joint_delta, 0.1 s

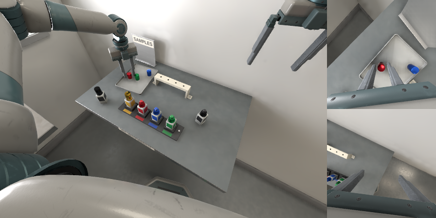R joints 120 42 -103 101 -67 93 -124, 583 -242 268, 0 0 -100, 0 -100 0, 128. L joints 106 44 -124 86 104 -68 75, 669 362 30, 0 0 -100, 63 -77 0, 41. Torso joints 671. Base. Camera 127 18 536, 56 14 -81, 25 -97 0

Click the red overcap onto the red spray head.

L500500500499501500499460 B500500500
